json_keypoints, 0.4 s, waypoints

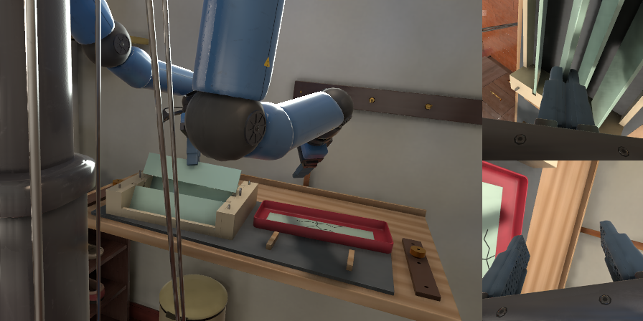R 472 -274 181, 71 26 -65, 57 32 75, 77. L 483 -10 131, -51 -19 -84, 86 -7 -51, 4. Base. Camera -401 -285 390, 95 16 -26, 19 -98 9
{"right": {"points": [387.0, -305.9, 259.2, 444.8, -289.9, 144.6, 500.0, -258.8, 217.5]}, "left": {"points": [544.1, 11.9, 232.3, 493.2, -11.2, 125.4, 472.5, -9.5, 137.6]}, "base": [0.0, 0.0, 0.000]}

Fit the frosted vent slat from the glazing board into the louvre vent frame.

{"right": {"points": [419.1, -416.8, 245.7, 453.1, -409.1, 125.1, 492.5, -358.9, 161.9]}, "left": {"points": [544.5, 11.1, 233.2, 492.3, -11.2, 127.0, 475.0, -9.9, 137.2]}, "base": [0.0, -0.1, 0.000]}
